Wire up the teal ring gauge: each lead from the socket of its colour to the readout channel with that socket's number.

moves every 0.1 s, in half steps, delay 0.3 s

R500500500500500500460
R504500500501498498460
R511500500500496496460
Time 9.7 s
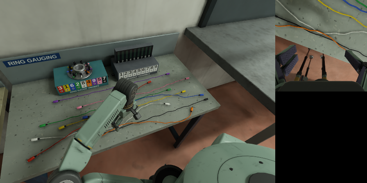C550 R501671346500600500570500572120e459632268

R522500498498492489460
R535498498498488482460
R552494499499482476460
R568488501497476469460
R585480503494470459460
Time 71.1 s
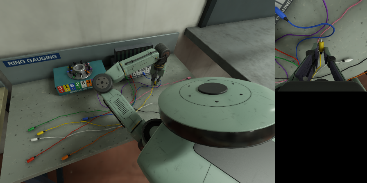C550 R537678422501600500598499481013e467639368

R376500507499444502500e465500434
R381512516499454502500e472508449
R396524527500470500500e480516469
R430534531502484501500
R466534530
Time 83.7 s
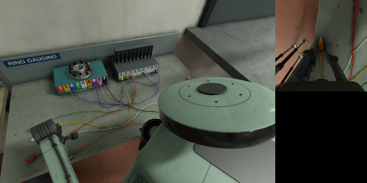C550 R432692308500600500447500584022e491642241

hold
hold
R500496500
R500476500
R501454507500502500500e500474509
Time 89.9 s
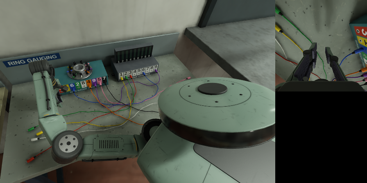C550 R404677370500600501500499600023e452637295

R425522422499434502500
R437524435499456502500
R454522453499478502500
R476512476499492502500
R492504494
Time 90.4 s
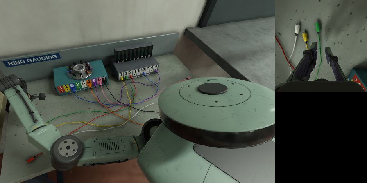C550 R383681348501600500440500580023e452639293

hold
R501500503500502500500
hold
hold
R499522502500506500500
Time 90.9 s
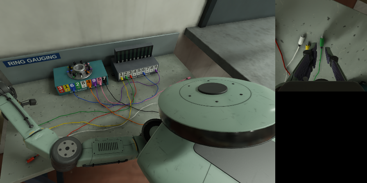C550 R378684344500600500435500576023e451640293

R499542502500510500500
R497548501500508500500e498516490
R498540499500502500477
R500522500500500500500
hold
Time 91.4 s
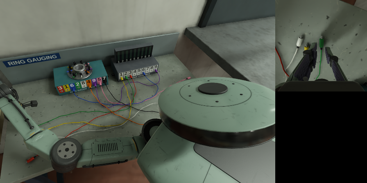C550 R378689344500600500439500579023e450643292

R500500500
hold
hold
R500496500
R502476501
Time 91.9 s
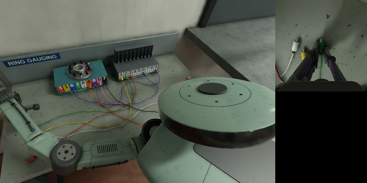C550 R378694344500600500439500579013e450644291

R504454505500506500500
R523440525500526500500
R546438547500548500500
R561458564500564500500e510474503
R569480570500574500500e504484505
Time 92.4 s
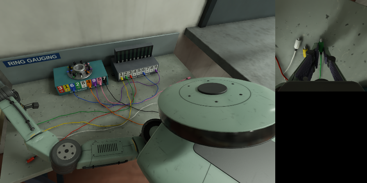C550 R379687345500600500442500582013e451641293

R571492571500576500500e499496506
R574496575501578498500e496502512
R570496573501578498500e494502520
R574498575501580498500e491504525
R571496571501576498500e491504529
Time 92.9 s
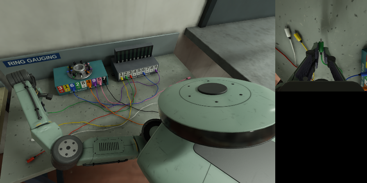C550 R396679362499600500502500600013e452637294

R572496574501578498500e490504536
R572496574500576500500e491502543
R571498576500574500500
R560510579500562500500
R548524581501548498500
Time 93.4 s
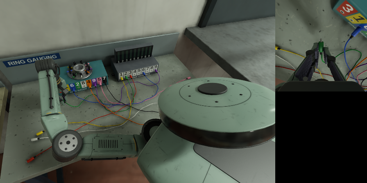C550 R416678382500600500569500573013e450638303

R526534568501526498500e493516553
R501532541e497510532
R493518517502500501500
R497506505
R500500500
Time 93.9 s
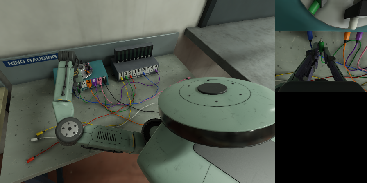C550 R427684402501600500593500538013e448642317

hold
hold
hold
R498500504498500499500
R495500509
R493502512
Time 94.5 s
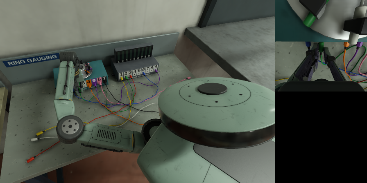C550 R427685403500600500593500538013e447643317

R494502515
R493500517
R492498520
R491500522
R492502520
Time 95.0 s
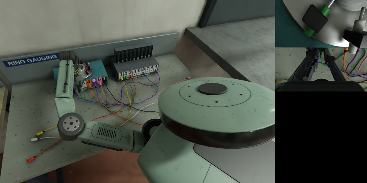C550 R426685405501600499593500538013e447643321

R494502511
R500502500
R501502498
hold
R500500500
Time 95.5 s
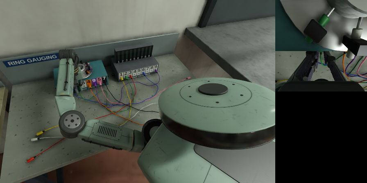C550 R425685406501600499593500538013e447643322

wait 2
R499500506
R495500513
R493500517
R492500519
R495502509
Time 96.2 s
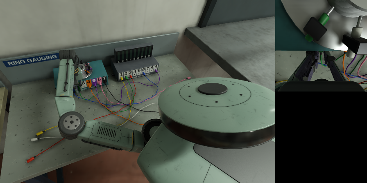C550 R425685407501600498593500538013e447643323

R501502498e500494478
R502500496
hold
R501500498
hold
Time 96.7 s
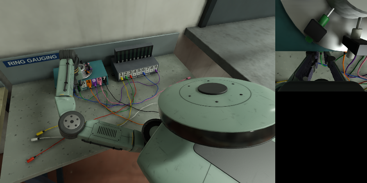C550 R425685407500600500593500538013e448642321

R501500498500502500510
hold
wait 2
R500496500
R503480495
R501462485500496500500
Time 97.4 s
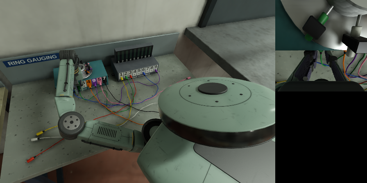C550 R425685406500600500593500537023e448643321

R490456459500480500500
R476460433500462500500e507476447
R463478420500446500500e508480437
R458496417500434500500e508490434
R453506417498428499500e509494435
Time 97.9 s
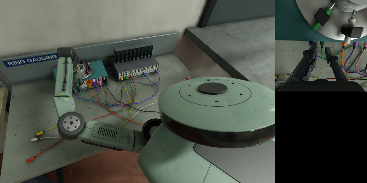C550 R424677400500600500589500546023e449638314

R455506418498428499500e511494440
R455506418500430500500e514492444
R455506418500430500500
R455506418500428500500
R455506418499428502500
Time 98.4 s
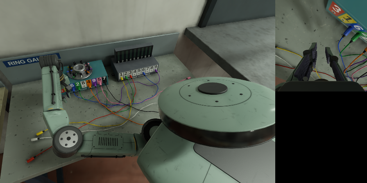C550 R413676378500600500545500589023e452636297

R454508415497428501500e518492457
R453512417500428500500e519490460
R456516420500432500500
R458520421500438500500
R465520437500458500500
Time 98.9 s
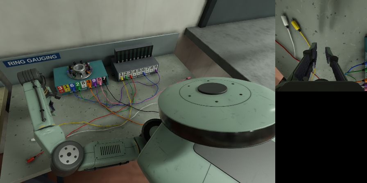C550 R400678355500600500479500598023e456635285

R475518453499478502500
R488512476497492501500
R496504491
hold
hold
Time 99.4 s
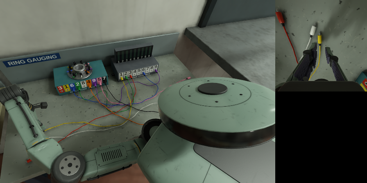C550 R391683339500600500442500582023e457638279

R503520504502500501496e501504494
R505542507e501512489
R503550504
R500542500500500500481
R500524500
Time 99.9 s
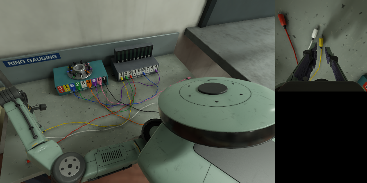C550 R391686339500600500442500582021e457639278

hold
hold
hold
hold
R500500500
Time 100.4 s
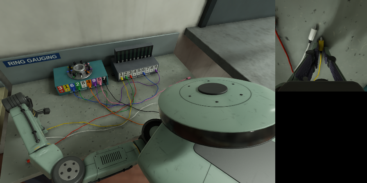C550 R392693339500600500442500582013e457641277

R502480501500502500500
R503454506500508500500
R512438529500532500500e500472522
R524440553500560500500e494474533
R531460570500578500500e487488538
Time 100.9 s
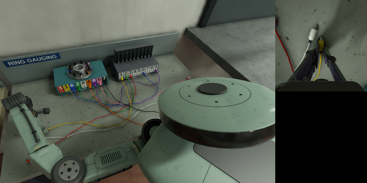C550 R392690339500600500443500582012e457640278

R535480579500584500500e483500541
R537490585500586500500e481506544
R538494583500586500500e480508546
R537496580500584500500e482508547
R536496582500586500500e482508552
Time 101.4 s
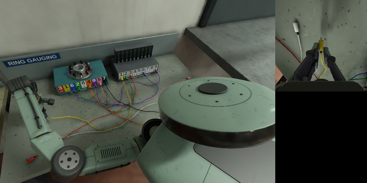C550 R399679356500600500502500600012e454637288

R535496584500586500500e485508555
R535498584500582500500e485510558
R530510588500574500500e485514567
R521522590502562501500e487516568
R507532569502536501500
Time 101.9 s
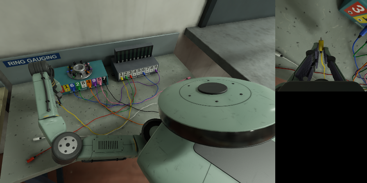C550 R409678378500600500573500569012e450639302

R495532545
R493520521
hold
hold
R499498497500500500500
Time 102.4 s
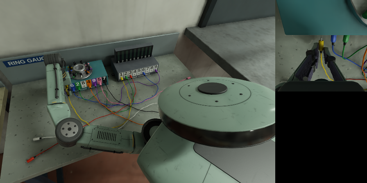C550 R412684396500600500593500537012e447643315

hold
R500500500
R498500504
R495500509
R493500512
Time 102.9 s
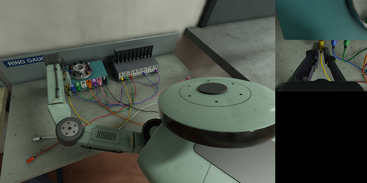C550 R412684396500600500593500538012e447643315

R493500514502500501500
R492500516
R491500522
R491502522
R492502519
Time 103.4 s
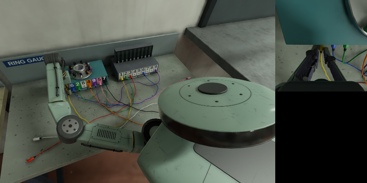C550 R410684398500600501593500537012e447644318

R495504509
R501504498
hold
R501502498
hold
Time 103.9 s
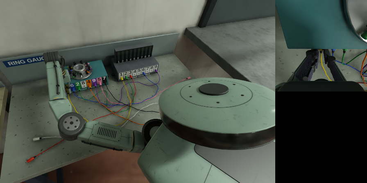C550 R410684400500600500593500538012e447644319

hold
R500502500500500500511
hold
hold
hold
R502488496
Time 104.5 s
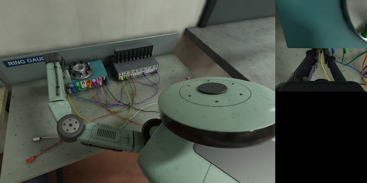C550 R410684400499600501593500538016e447644319

R503468490e506478497
R501456469500492500500e508470480
R495456436500476500500e508474450
R488468410500458500500e509482428
R482488400499444497500e511490420
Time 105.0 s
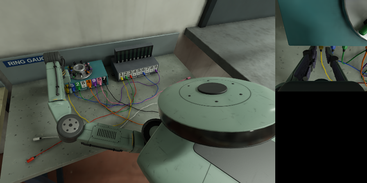C550 R410679397499600501592500540024e448641317

R481502399499436497500e513494419
R480506397498432499500e518494419
R481504398498434499500e521496425
R481504398498432499500e526494428
R479504398500432500500e529490432
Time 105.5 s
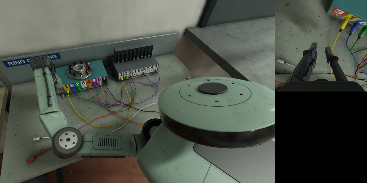C550 R406676371499600501560500580024e451638295

R481506399500434500500
R480506397498434499500
R481506399499434497500e531496446
R481506399499432497500e533492450
R481508399500434500500e531496453
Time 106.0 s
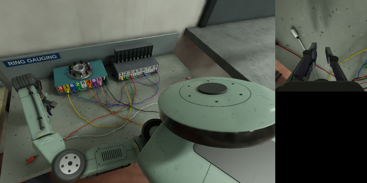C550 R401677343499600500502500600024e459636277

R479514398500436500500e530500455
R481520398498438499500
R484520410498450499500
R487520434499474502500
R491516457499490502500
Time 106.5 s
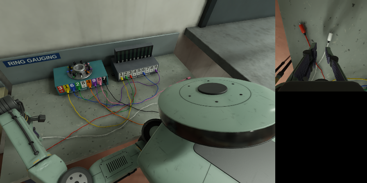C550 R396680318500600500449500586024e467636264

R497508485500498500500
R499500497
hold
hold
hold
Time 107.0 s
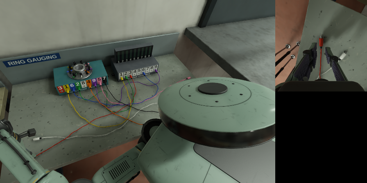C550 R393683306500600500434500575024e470638260

R500522500
R500544500e502514492
R500550500
R500540500500500500476
R502526501
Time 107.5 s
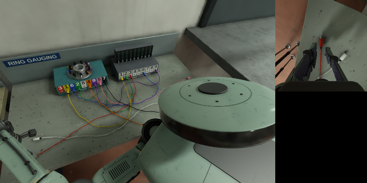C550 R393688306500600500434500575024e470640259

hold
R500500500
hold
hold
R500496500
